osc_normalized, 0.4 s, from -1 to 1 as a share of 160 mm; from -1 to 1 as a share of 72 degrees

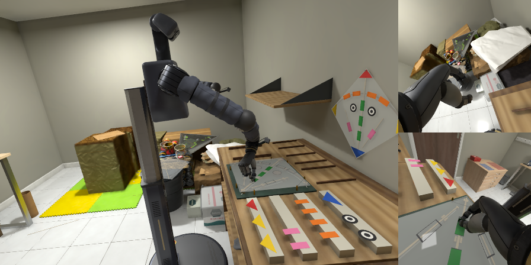R 403 -180 894, 9 -36 -93, -89 -45 9, 0, tips 16 42 125, 16 54 126, 6 44 71, -10 40 64, -21 39 57. L 400 439 1144, 0 0 -100, 0 -100 0, 33, tips 15 -23 125, 24 -71 126, 6 -71 125, -10 -40 66, -21 -39 59. Base. Camera 19 -1043 1427, 15 95 -27, 98 -18 -11

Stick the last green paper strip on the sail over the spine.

[-0.013, -0.012, -0.002, 0.000, 0.000, 0.000, 1.00, -0.003, -0.007, 0.002, 0.000, 0.011, 0.005, 0.000, 0.000, 0.000, 0.000, 0.000, 0.000, 0.000, 0.000, 0.000, 0.000, 0.000, 0.000, 0.000, 0.000, 0.000, 0.32, 0.000, 0.000, 0.000, 0.000, 0.000, 0.000, 0.000, 0.000, 0.000, 0.000, 0.000, 0.000, 0.000, 0.000, 0.000, 0.000, 0.000, 0.000]
